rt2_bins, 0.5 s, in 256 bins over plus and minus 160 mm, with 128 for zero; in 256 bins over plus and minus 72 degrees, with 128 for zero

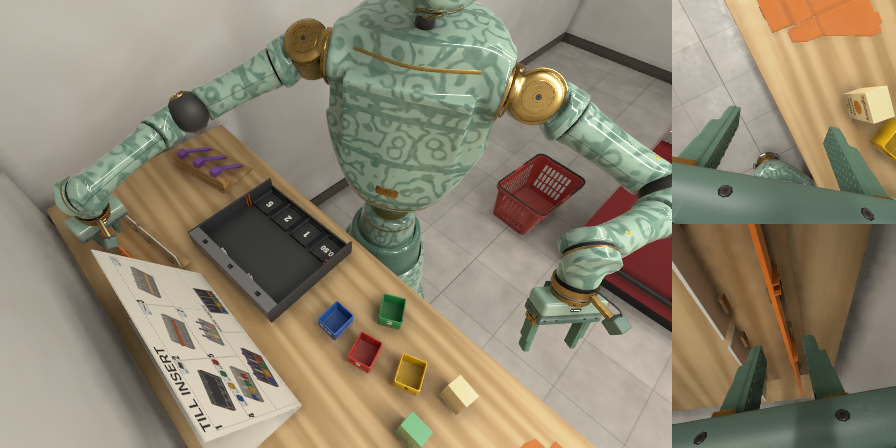R 489 -611 105, -11 -33 -94, 95 -31 -1, 36. L 433 388 175, 31 13 -94, 41 -91 1, 80. Base. Camera 812 89 857, -58 -20 -79, -34 94 2

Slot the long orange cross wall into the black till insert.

0 127 126 116 128 128 128 172 128 128 128 128 128 128 70 128 128 128
